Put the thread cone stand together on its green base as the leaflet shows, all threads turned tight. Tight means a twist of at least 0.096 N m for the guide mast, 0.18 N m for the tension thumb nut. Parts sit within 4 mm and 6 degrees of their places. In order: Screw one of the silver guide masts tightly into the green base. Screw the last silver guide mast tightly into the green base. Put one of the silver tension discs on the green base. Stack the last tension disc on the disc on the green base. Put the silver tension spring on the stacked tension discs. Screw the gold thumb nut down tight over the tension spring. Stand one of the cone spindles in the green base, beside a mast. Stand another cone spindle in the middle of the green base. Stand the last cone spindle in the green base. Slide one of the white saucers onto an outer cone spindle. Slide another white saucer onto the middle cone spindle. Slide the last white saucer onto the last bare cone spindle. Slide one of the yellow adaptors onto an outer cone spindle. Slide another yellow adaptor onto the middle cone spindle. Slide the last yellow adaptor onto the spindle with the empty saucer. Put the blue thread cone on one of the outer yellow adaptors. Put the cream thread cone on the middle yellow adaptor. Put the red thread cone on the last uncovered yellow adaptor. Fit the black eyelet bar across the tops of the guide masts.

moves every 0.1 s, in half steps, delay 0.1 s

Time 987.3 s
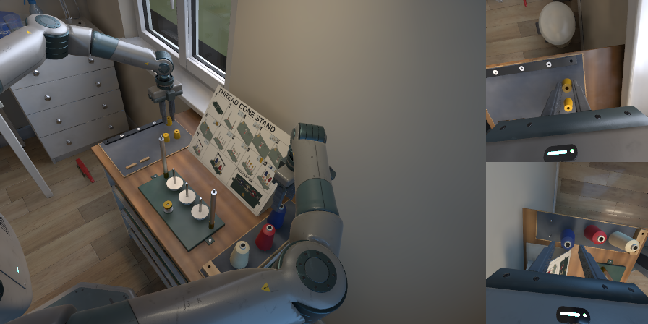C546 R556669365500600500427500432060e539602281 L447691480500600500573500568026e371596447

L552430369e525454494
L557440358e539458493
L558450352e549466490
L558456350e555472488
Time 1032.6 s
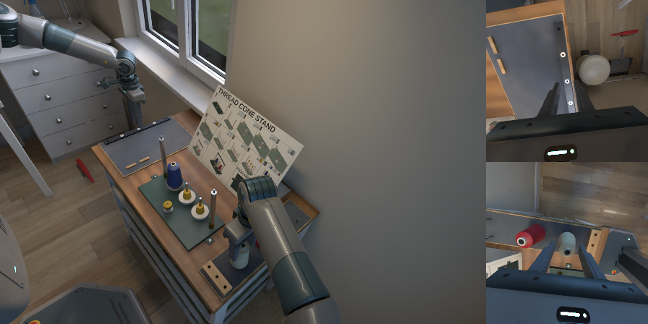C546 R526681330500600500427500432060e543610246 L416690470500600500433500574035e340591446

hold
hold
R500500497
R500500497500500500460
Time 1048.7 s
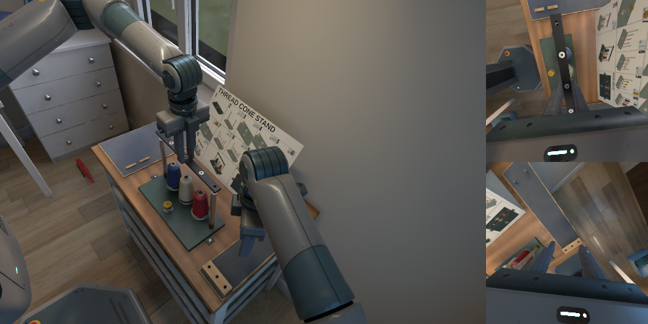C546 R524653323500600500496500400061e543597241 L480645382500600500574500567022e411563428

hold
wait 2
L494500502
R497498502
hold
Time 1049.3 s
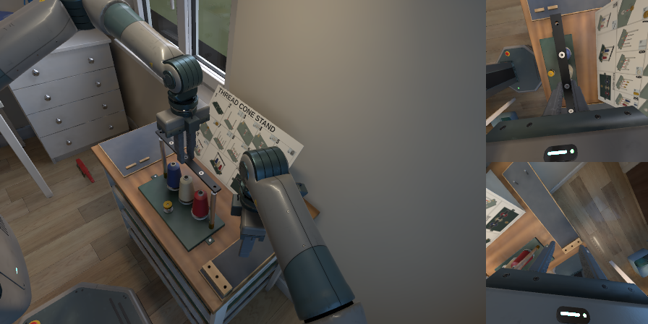C546 R524653323500600500496500400061e543597241 L480645382500600500574500567022e411563428

hold
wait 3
L498502501
L500506500
L500510500
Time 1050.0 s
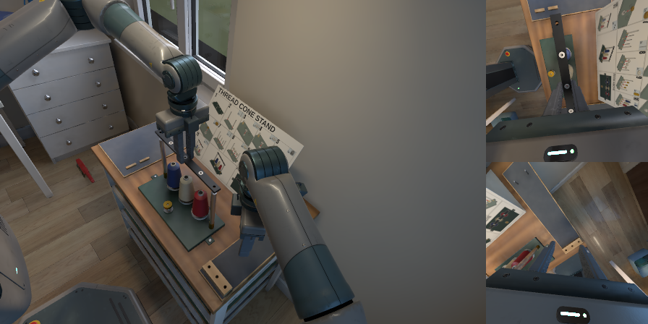C546 R524653323500600500496500400061e543597242 L480645382500600500574500567022e411563429

L499512498
L497512500
L497512500
L497510500
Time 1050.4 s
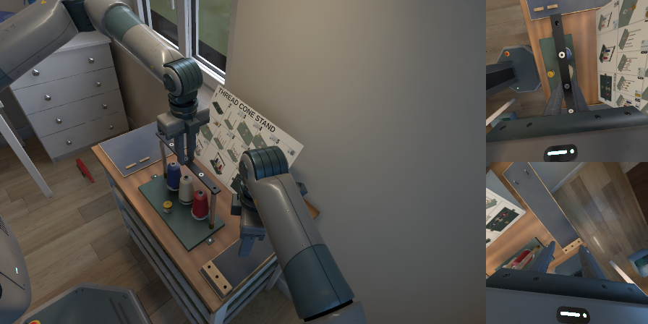C546 R524653323500600500496500400061e543597242 L480647382500600500574500567022e411564429

L497510500
L497510500
L497510500
hold
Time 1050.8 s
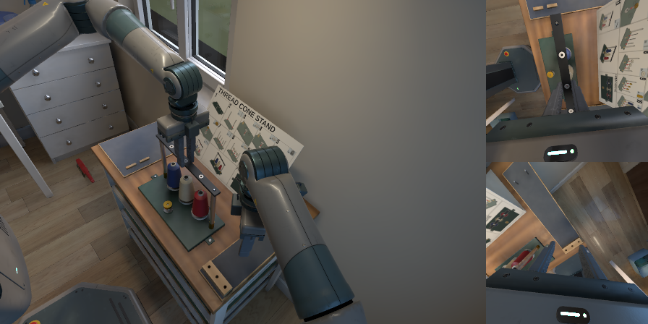C546 R524653323500600500496500400061e543597242 L480649382500600500574500567022e411566429

hold
hold
L497500500500500500513
R497498500
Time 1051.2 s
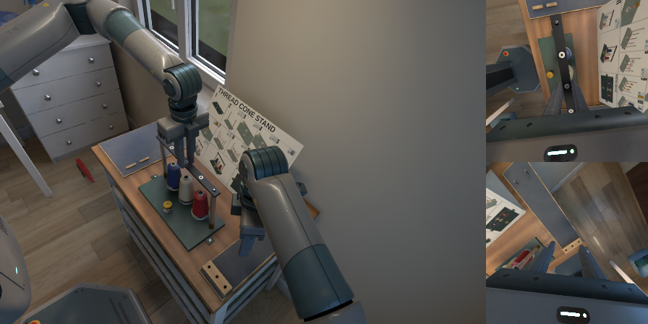C546 R524653323500600500496500400061e543597242 L480650382500600500574500567022e411566429

L497496500
L496480501
L493458500
L475432496
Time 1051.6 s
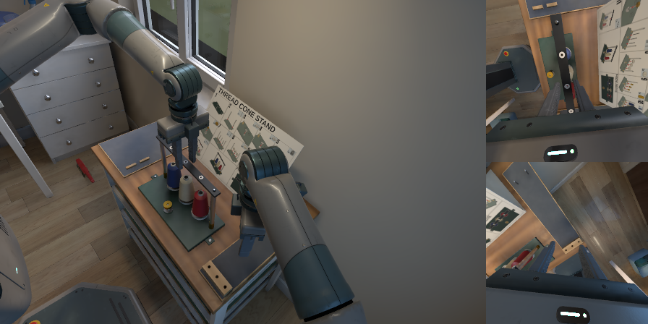C546 R524653323500600500496500400061e543597242 L480650382500600500574500567035e411566429

L449416489
L415416483e436444510
L387426481
L375448485
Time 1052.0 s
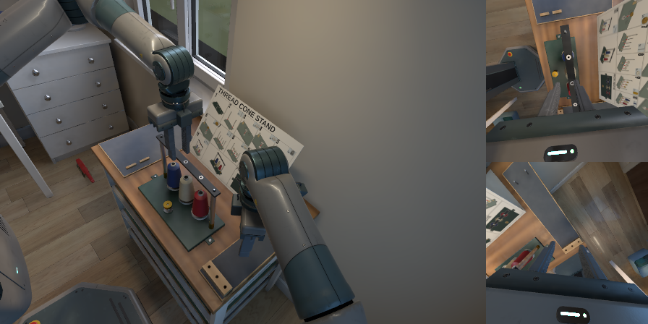C546 R524653323500600500496500400061e543597242 L474639381500600500574500567035e405559430

L378468490
L402488495
L430502498
L458506500
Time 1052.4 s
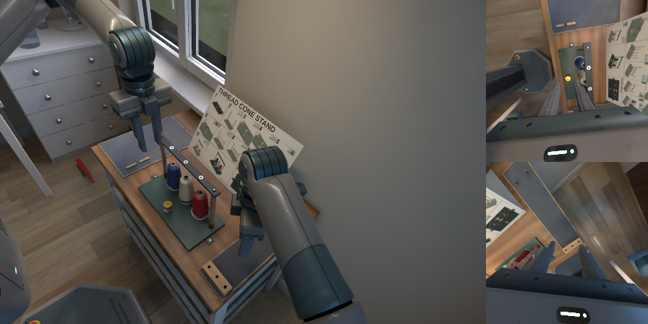C546 R523653323500600500496500400061e543597242 L456632379501600500574499567035e392554434

hold
L490502500
hold
hold
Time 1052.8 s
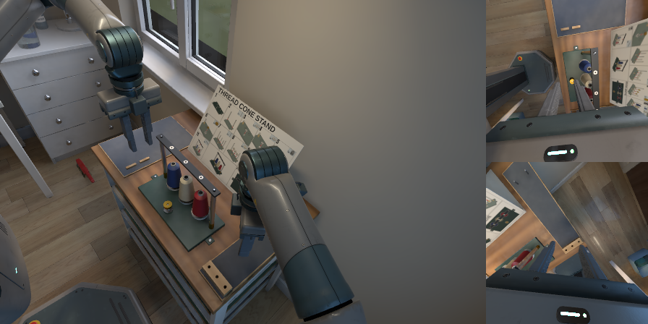C546 R524653323500600500496500400061e543597242 L451633379500600500574500567035e388555435

hold
hold
hold
hold
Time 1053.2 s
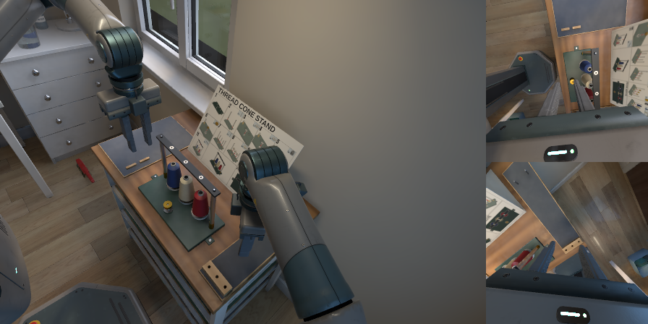C546 R523653323500600500496500400061e543597242 L451633379500600500574500567035e388555435

hold
hold
hold
hold
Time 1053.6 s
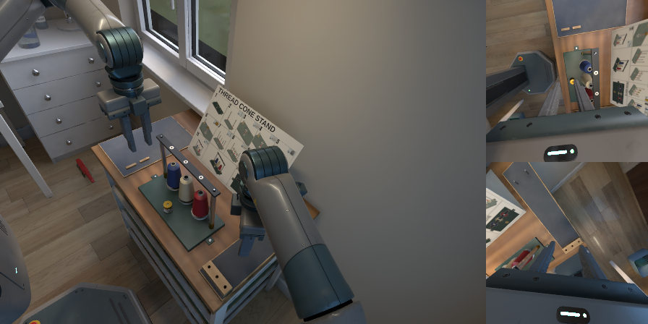C546 R524653323500600500496500400061e543597242 L451633379500600500574500567035e388555435

done
